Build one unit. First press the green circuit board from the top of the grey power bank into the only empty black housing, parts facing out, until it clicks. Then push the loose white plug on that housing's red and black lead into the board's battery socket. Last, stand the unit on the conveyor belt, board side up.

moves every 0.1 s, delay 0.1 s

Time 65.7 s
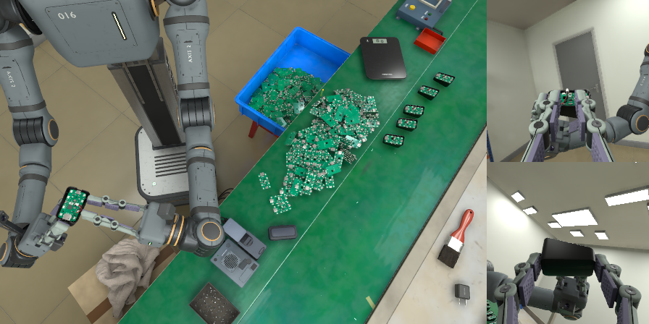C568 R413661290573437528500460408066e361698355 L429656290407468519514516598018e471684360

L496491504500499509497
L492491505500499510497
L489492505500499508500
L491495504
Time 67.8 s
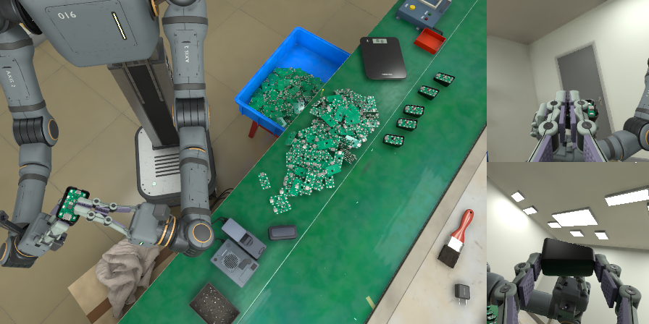C568 R413661290573437528500460408066e361698355 L425654290412457519513517598002e468685360

R500499502 L502502496500501497500
L501503498500500497500
hold
hold
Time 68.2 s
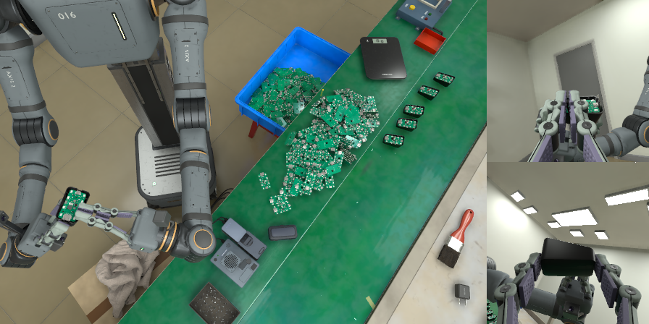C568 R413661290573437527500460408066e361698355 L426655287411459520514516598002e469681358

hold
L502500502500500501500
L502501502500500503500
L503501502501501505500
L503501502501501506500
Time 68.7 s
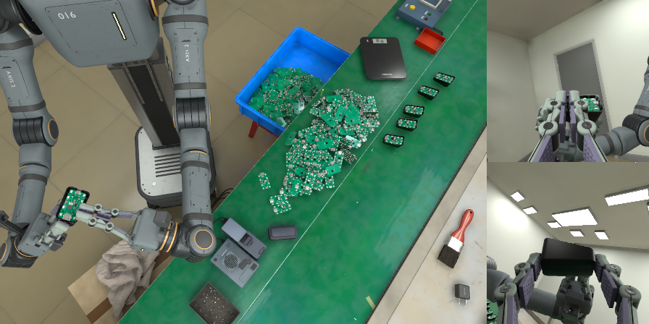C568 R413661290573437527500460408066e361698355 L426655287411459520514516598002e469681358

L503501502501501506500
L502501502501501506500
L502501502501501506500
L503501501500501506500
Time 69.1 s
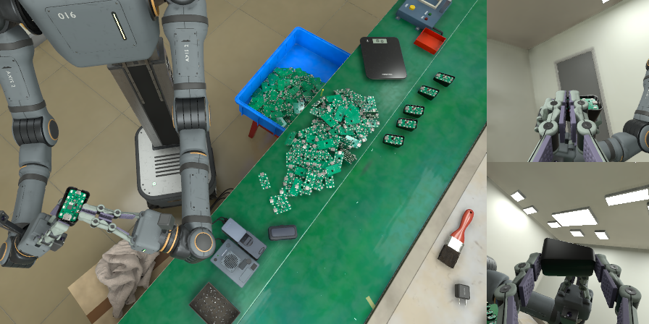C568 R413661290573437528500460408066e361698355 L427656287414452520514516598002e468681358

L503501501500501505500
L503501502500501505500
L502500502501500504500
hold
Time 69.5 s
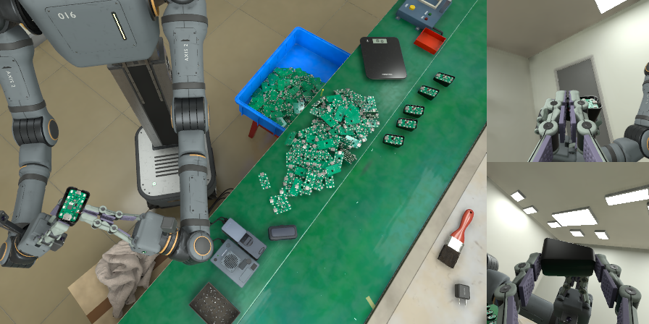C568 R413661290573437527500460408066e361698355 L428657287418447521514516598002e468679357

hold
L501499503500500500500
hold
hold
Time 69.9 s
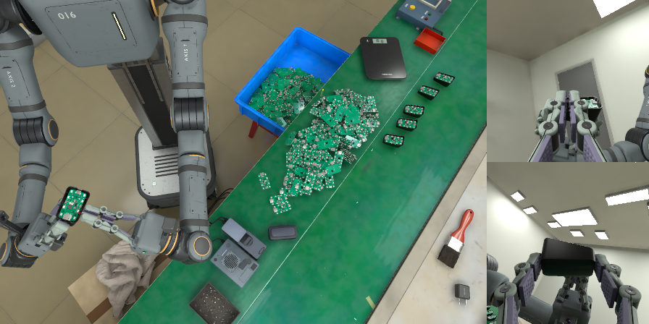C568 R413661290573437528500460408066e361698355 L428657287419445520514516598002e468680357

L501499502500500501500
L502499502500500502500
L502499502500501503500
L502499503500501504500
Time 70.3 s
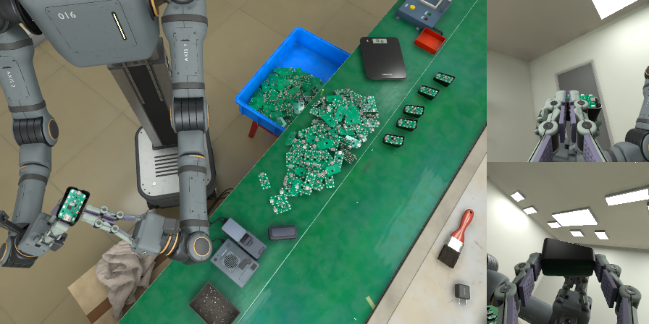C568 R413661290573437528500460408066e361698355 L428657287420444521514516598002e468679357

L502499503501501504500
L502499503501501504500
L502499503500501504500
L502498503500500504500
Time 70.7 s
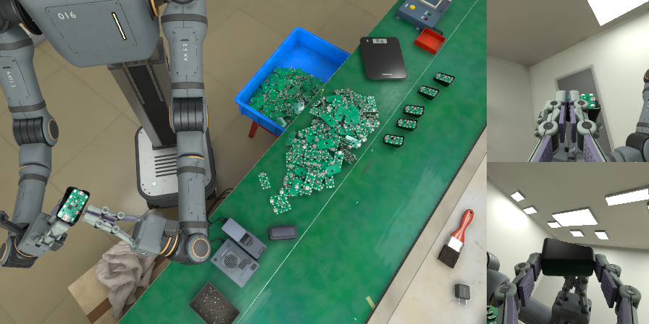C568 R413661290573437528500460408066e361698355 L429657287423440521514516598002e467678356

L502498503500500504500
L502498503501500504500
L502499503501501504500
L502499503501501504500
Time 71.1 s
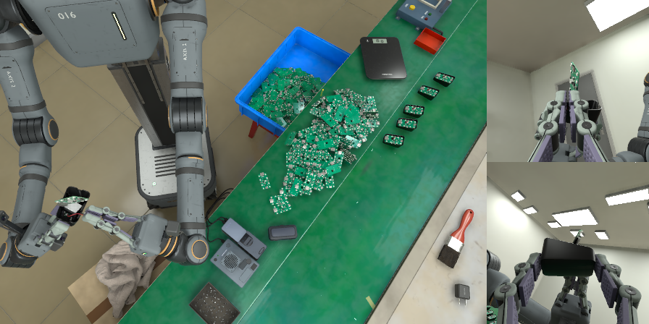C568 R413661290573437528500460408066e361698355 L429657287426436521514516598002e467677355

hold
hold
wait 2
R500499502500500499500 L500498504499500499500
R500499502500500498500 L500497504500500498500
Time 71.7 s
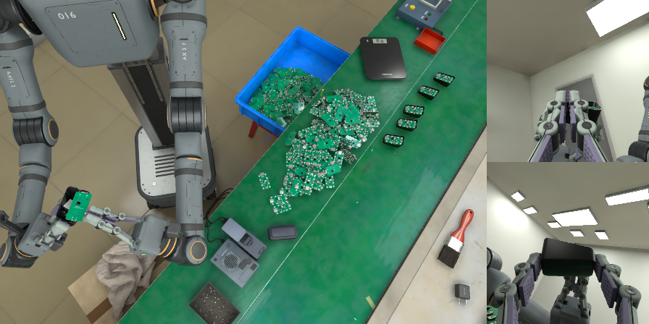C568 R414661290573437528500460408066e361698355 L429657287428434521514516598002e467676355

R500499502500500496500 L500496504500500496500
R500499502501501494500 L501495504501500494500
R501499502501501492500 L501495504501500492500
R501499502502500490500 L501494503502500491500
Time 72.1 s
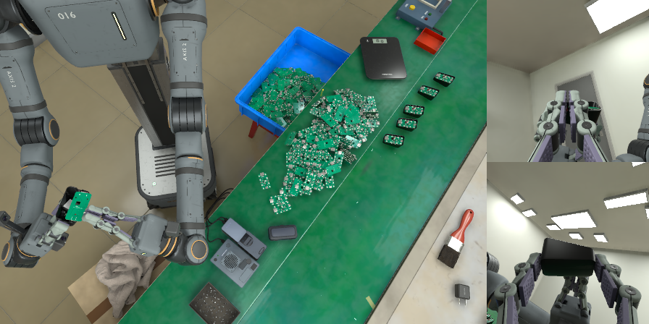C568 R414661290571435527499460408066e362698356 L429657287425437521515515598002e467678356

R501499502502500488500 L500493503502500489500
R501499502502500487500 L499493503502500488500
R501499503502500487500 L499492503502500487500
R501499503502500486500 L499492503502500486500
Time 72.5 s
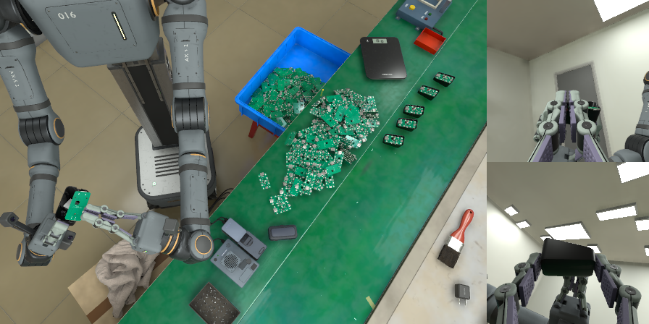C568 R414661290562426526494463407066e365699356 L429655287419445520516511598002e468681357

R501499503502500486500 L499492503502500486500
R501499502502500486500 L498492502502500486500
R502499502502500487500 L498493502502500487500
R501499502502500488500 L499493502502500488500
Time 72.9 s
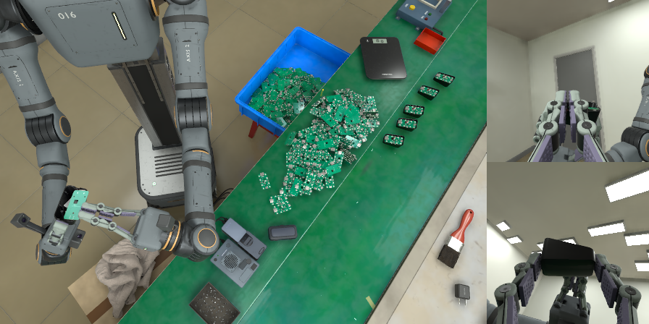C568 R414661291550417524488466407066e370698357 L428653287411458519518506598002e470681358

R501498503502500490500 L499494502502500489500
R500498503501500492500 L499495502502500491500
R500498502501500494500 L499496502501500494500
R500499502500500495500 L499496502500500496500
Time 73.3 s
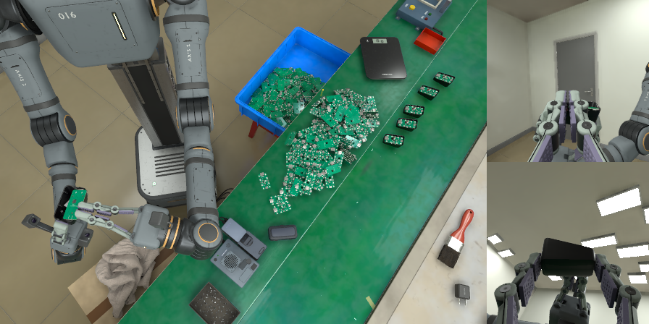C568 R415661291539411522484470406066e374697357 L428651287407469518518501598002e471681358

hold
hold
hold
hold
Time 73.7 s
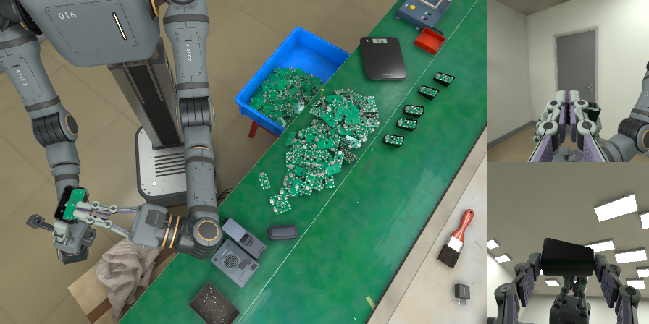C568 R415661291536409522483471406066e375697356 L427651287405473518518500598002e471680357

L500499502501500501500
L500499502501500503500
L499500502501500505500
L499500502501500508500
L499500502502500510500
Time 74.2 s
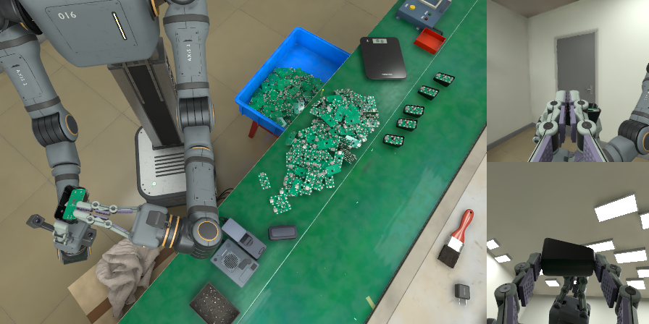C568 R415661291536409522483471406066e375697356 L427651287406470517518500598002e471681358

L499500502502500512500
L499500502502500512500
L499500502502500511500
L499500502502500509500
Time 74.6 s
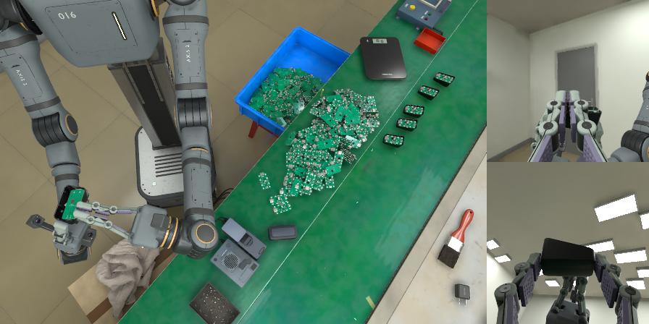C568 R415661291536409522483471406066e375697356 L427651287411458517518500598002e469683359

L499499503501500506500
L499499503501500504500
hold
hold
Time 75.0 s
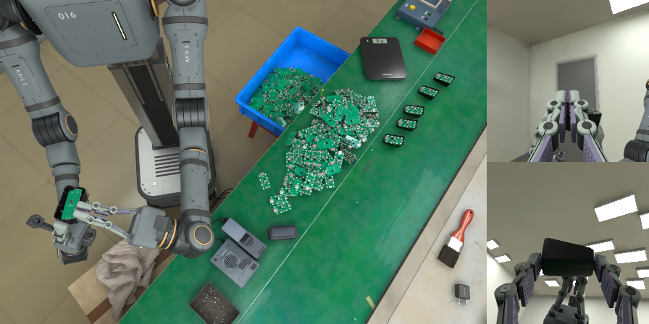C568 R415661291536409522483471406066e375697356 L427651288414451516518500598002e468684360

hold
hold
L499498502
L498498502
L497497503
